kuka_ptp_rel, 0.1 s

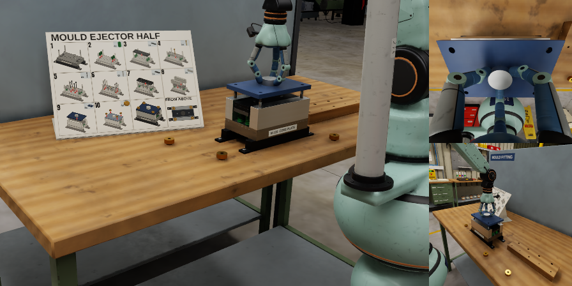R joints 0 9 118 1 49 120, 403 5 1072, 0 1 -100, -50 -86 -1, 37, tips 0 -27 146, 23 12 146, -24 12 146. Torso joints 318. Base. Camera -540 973 1380, 72 -60 -35, -63 -78 4

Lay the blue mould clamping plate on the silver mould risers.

PTP_REL {A1 0.03, A2 0.05, A3 0.10, A4 0.01, A5 -0.15, A6 -0.03}
GRIP(22.1)
